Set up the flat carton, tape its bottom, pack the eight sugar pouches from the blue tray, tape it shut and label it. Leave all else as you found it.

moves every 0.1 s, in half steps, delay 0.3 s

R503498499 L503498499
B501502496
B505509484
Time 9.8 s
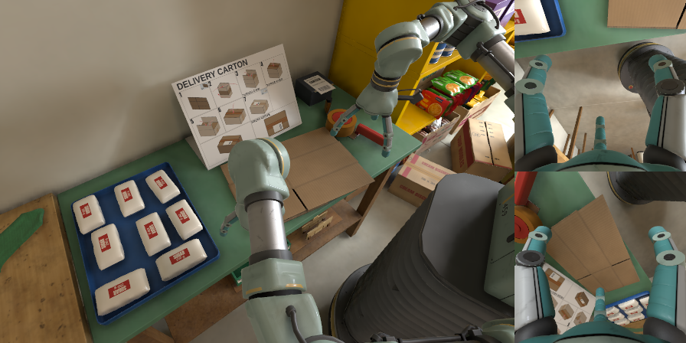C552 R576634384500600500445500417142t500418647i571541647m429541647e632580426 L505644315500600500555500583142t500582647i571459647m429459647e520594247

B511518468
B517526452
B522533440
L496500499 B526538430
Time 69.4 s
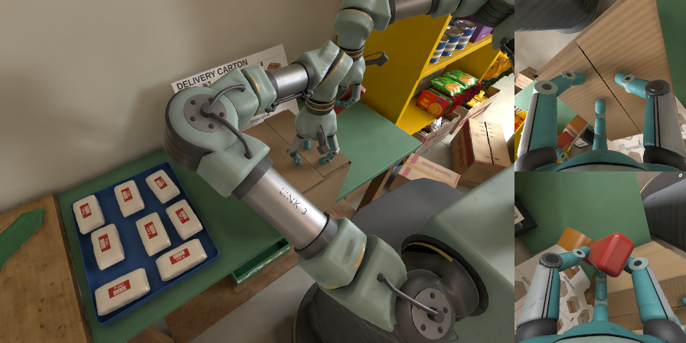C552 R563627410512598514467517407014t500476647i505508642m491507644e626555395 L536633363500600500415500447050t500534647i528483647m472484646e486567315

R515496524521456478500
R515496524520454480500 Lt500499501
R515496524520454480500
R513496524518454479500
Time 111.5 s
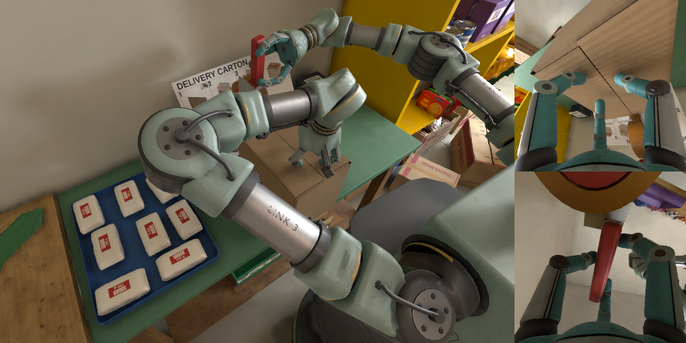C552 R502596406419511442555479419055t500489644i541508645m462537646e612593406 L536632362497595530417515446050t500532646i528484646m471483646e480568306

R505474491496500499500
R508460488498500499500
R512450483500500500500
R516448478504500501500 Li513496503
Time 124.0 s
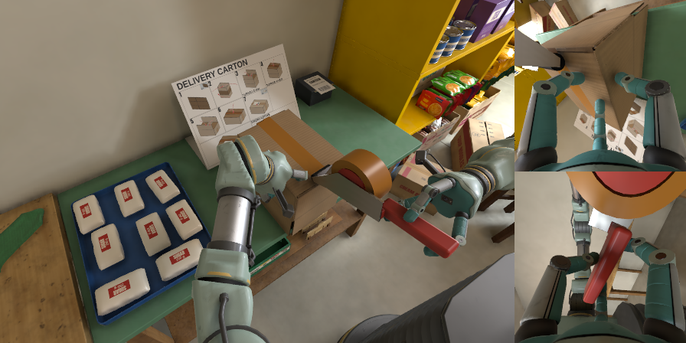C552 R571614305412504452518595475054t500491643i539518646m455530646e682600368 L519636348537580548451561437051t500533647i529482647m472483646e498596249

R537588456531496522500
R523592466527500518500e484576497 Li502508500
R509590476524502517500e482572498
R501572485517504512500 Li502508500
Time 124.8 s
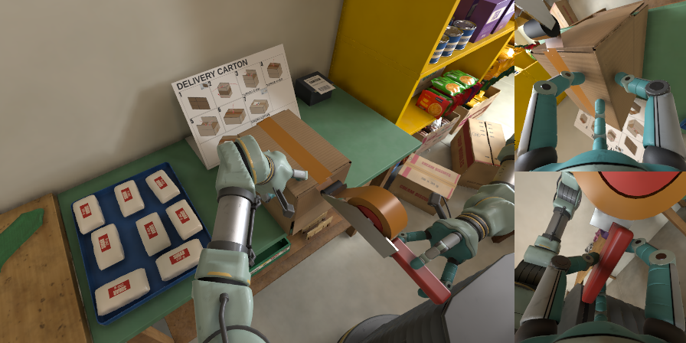C552 R579639294412499452496600505054t500491643i539519647m455528646e679618368 L519636348537580548451561437051t500533647i529482647m472483647e498596249

hold
hold
Li502510500m495505501
Li501510500
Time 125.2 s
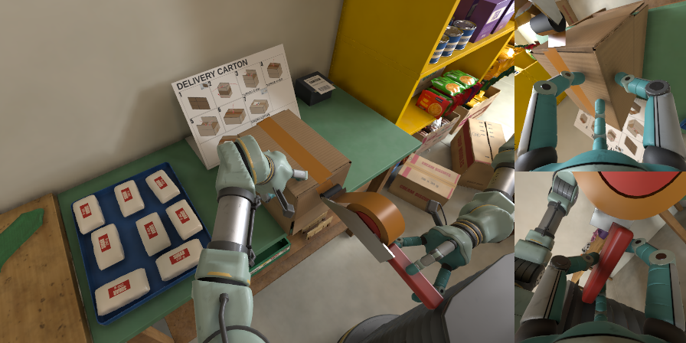C552 R578643294412499452495600508054t500491643i539519647m455528646e678621368 L519636348537580548451561437051t500533647i529483647m472483647e498596249

R499496502
hold
R499498504
R499498502 Li501510499
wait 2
R500492506 Li501511499
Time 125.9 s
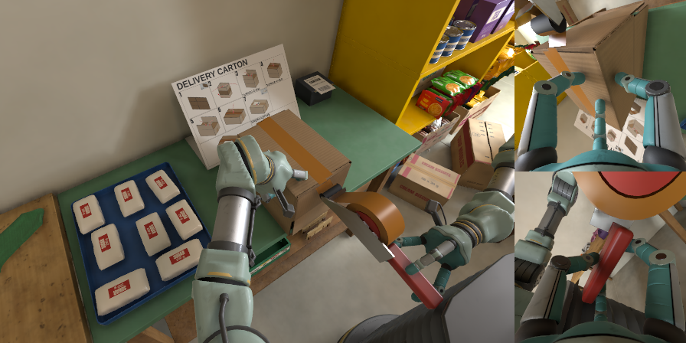C552 R578643294412499452495600508054t500491643i539519647m455528646e678621368 L519636348537579548451561437051t500533647i529483647m471483647e498596249

R499488515
R494486523
R490490528
R490492522
hold
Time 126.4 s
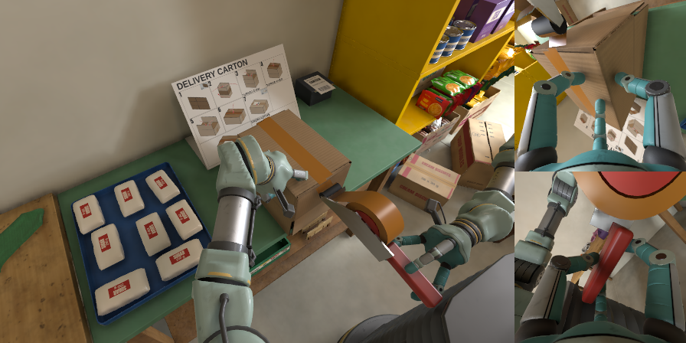C552 R578643295412499452495600508054t500491643i539519647m455528646e678621368 L519636348536580548451561437051t500533647i529483647m471484647e498596249

R495496507
Li501511499m496505500
hold
hold
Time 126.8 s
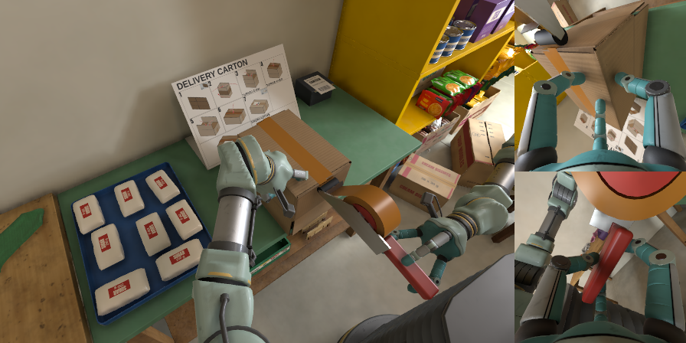C552 R577642298412499452495600508054t500491643i538519647m455528646e681621368 L519636348536580549451561437051t500533647i529483646m471484647e498596249

R497498503 Lm497504501
hold
R497504503 Li502511500
R497510503
R499518504
R499524504 Lm498503501
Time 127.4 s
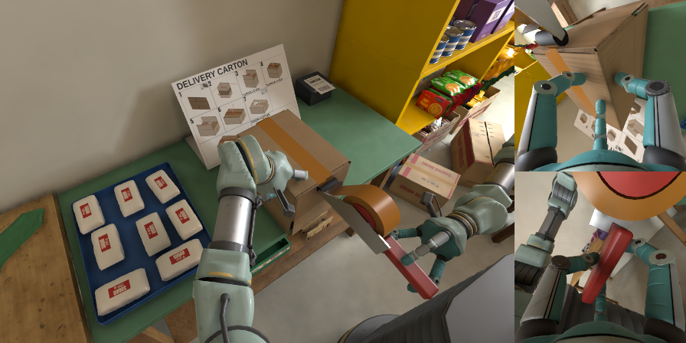C552 R577642298412499452495600508054t500491643i538519647m455528646e681621368 L519636348536580549451561437051t500533647i528483646m470484646e498596250

R499530504
R497532503
R497524503500502500500e501522496
R497510503496502499500e498506499 Lm498503501
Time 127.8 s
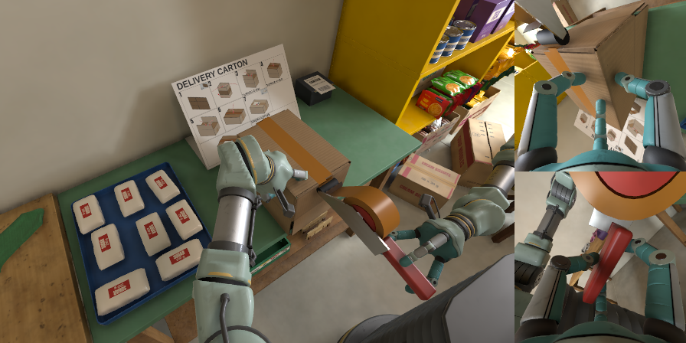C552 R577644298412499452494599508054t500491643i538518646m456529646e681623368 L519636348536580548451561437051t500533647i528483646m471484646e498596250

R500476500486502491500
R503446499474500482500
R506420496466500475500 Li502511500
R508410496461498473500 Lm499503501
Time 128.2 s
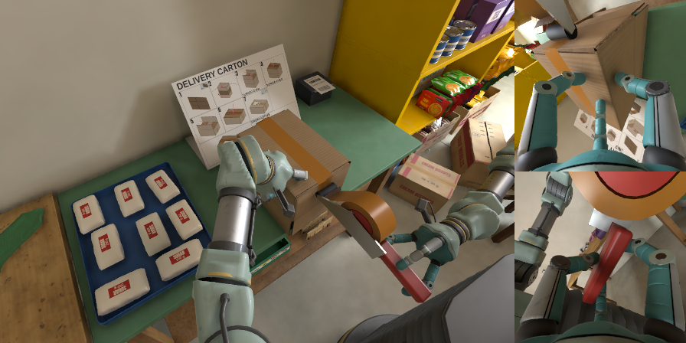C552 R577648298412499452495600508054t500491643i538518646m456529646e681627367 L519636348536580548451561437051t500533647i528483646m471484646e498596250

R511406493459496473500
R512406496459496473500 Lm498503501
R514408497460494471500
R517404500461494471500
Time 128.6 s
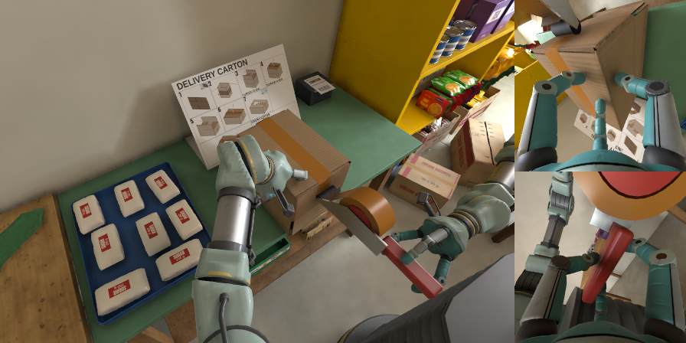C552 R577639298412501452506599492054t500491643i539519646m456528647e681619368 L519636348537579548451561437051t500533647i529483647m471484647e498596249

R530396506461490471500 Lm498502501
R541388515465486473500 L503518499
R547400534471484475500 L506502496i501511499
R549424558479484476500 L507484487
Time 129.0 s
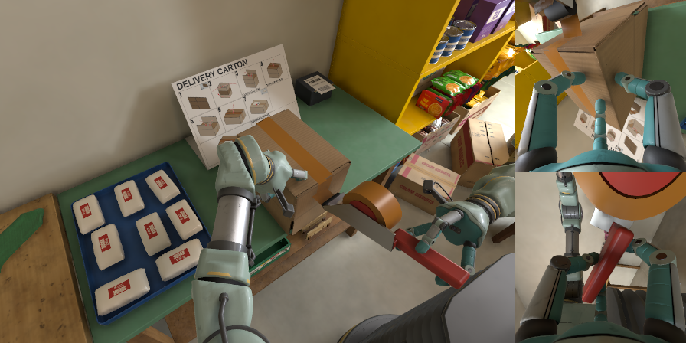C552 R579626297414505449523593470054t500491643i539519646m456528647e684607369 L519636348537579548451561437051t500533647i529483647m471484647e498596249

R554464600490488480500 L507464469
R562500637500490483500 L507448445
R572524666507492486500 L502438416i501503500m501499500
R579536677511492487500 L501444396503504503500i499493500m502498499
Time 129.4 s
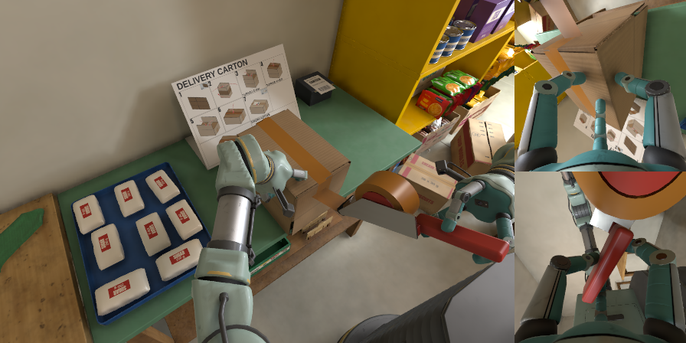C552 R585611301419508442539581457054t500491643i539519646m456528647e696602367 L519636348536580548451560437050t500533647i528485647m470485647e498596249

R573540677511492487500 L496464405514520509500i498491501
R561542673511492487500 L493484430527538518500i499492500
R544544662511492487500 L490502458540552525500
R530544655511492487500 L488512474545558529500
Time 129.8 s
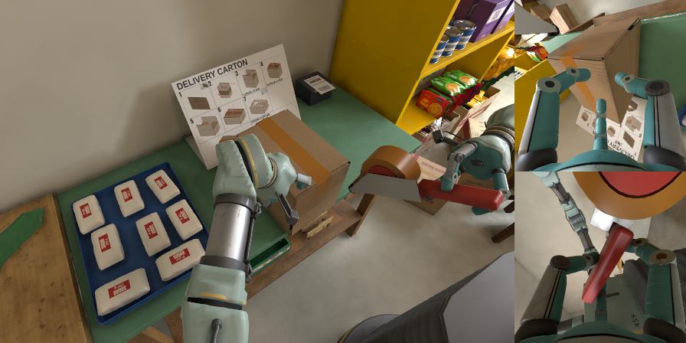C552 R595612324423516438549577459054t500491643i539519646m456528647e710610364 L519628338536581547450559436049t500533647i530491646m470484647e497592240

R515546643511492487500 L488514481547562529500
R503544635512492485500e415484529 L487514483548562532500
R491542626512492485500 L489514483548562532500e496532475
R483540619512492485500 L487516483548562532500e497528478
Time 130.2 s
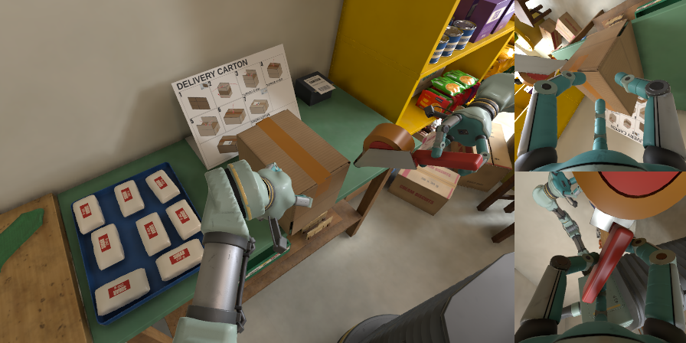C552 R603620351427525436556574464054t500491643i539519646m456528647e712612363 L518627329538576552432561460050t500533647i529484646m471484647e495596229

R474536603511492487500 L486516485549562530500
R466534583510492489500 L486516485549562530500
R458526553509494493500 L488516485549562530500
R455518526508496494500 L488514485549562530500
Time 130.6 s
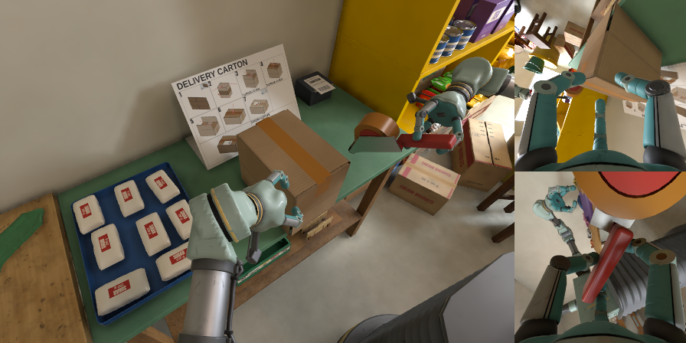C552 R603627371432533434564571470054t500491643i539519646m456528647e699610367 L516629327544570557415553500050t500533647i529484646m471484647e494601223

R464508506 L488514485550562533500
L488514485550562533500
L488514485552558533500
L490514486554556532500
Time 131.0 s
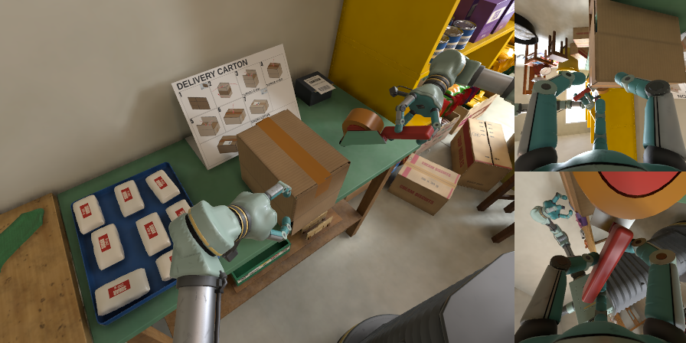C552 R598632383437539433569568475054t500491643i539519646m456528646e683608369 L514632325552563558415534540050t500533647i529484646m471484647e494605221

L490514486558550534500
L491516484562544535500
L491516484566540534500
L489516483568538535500
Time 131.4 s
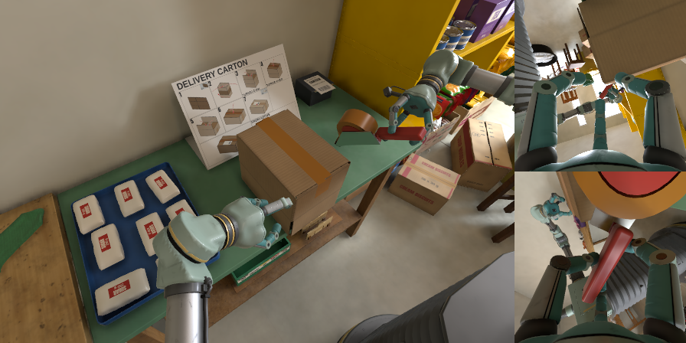C552 R595633383437541433570567476054t500491643i539519646m456528646e679608369 L512634322560557556430505571050t500533647i529484646m471484647e494609221

L489516483568538535500
L488516485568538535500
L488516485566538534500
L490516486566538534500
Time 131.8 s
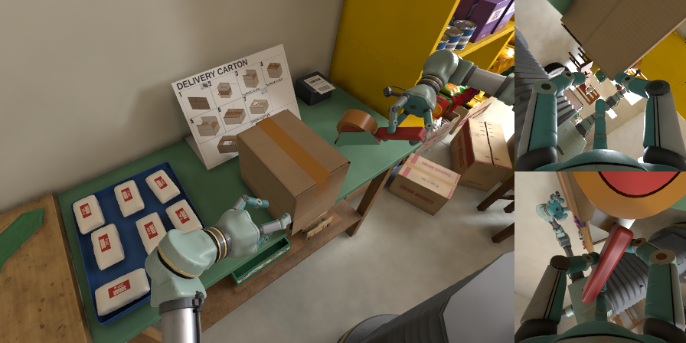C552 R595633383438541433570567476054t500491643i539519646m456528646e679608369 L510637320564549559450468580050t500533647i529484646m471484647e494613218

L490516486566538534500
L490514486568540535500
L490514486568540535500
L490514488566538534500e501524532
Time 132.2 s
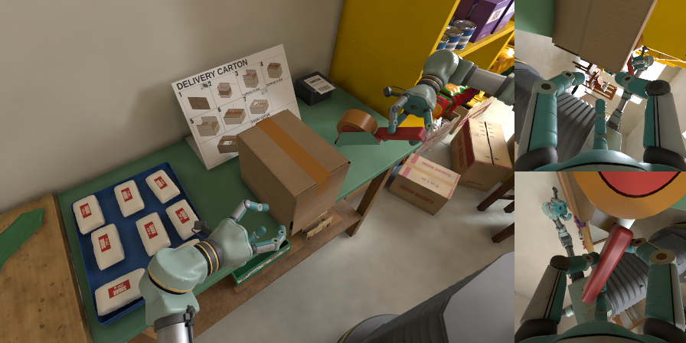C552 R595633383438541433570567476054t500491643i539519646m456528646e679608369 L508640318568540562475434570050t500533647i529484646m471484647e495618216

L490514488563536531500e501518534
L491512488556532528500e500514536
L494508492543526522500e503516533
L498504493531518515500e501510528
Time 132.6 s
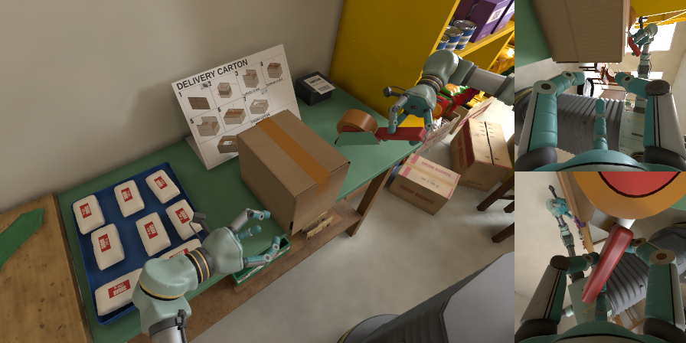C552 R595633383438541433570567476054t500491643i539519646m456528646e679608369 L506642316574531559502410544050t500533647i529484646m471484647e495622218

L501500496518510509500
hold
L503496499
hold
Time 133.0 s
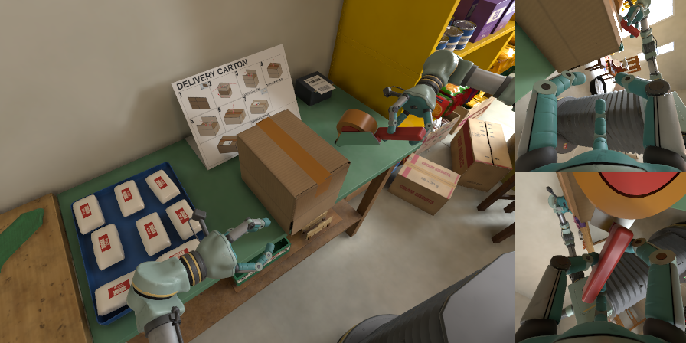C552 R595633383438541433570567476054t500491643i539519646m456528646e679608369 L505644315579526555519404519050t500533647i529484646m471484647e495624222

hold
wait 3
R504494495 L501496496
hold
hold
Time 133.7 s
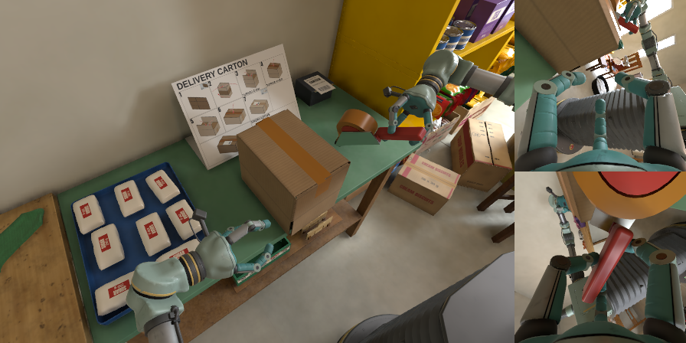C552 R595633383437541433570567476054t500491643i539519646m456528646e679608369 L505644315580525555521403514050t500533647i529484646m471484647e495624222

R506496496
hold
hold
R503496497
hold
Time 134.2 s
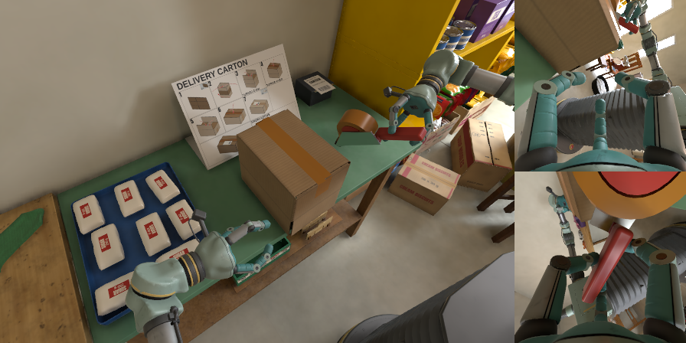C552 R595633382438541433570567476054t500491643i539519646m456528646e680608369 L505644315580525555521403514050t500533647i529484646m471484647e495624222

B506500500
B516501500
B529502500
B538503500
B546504500
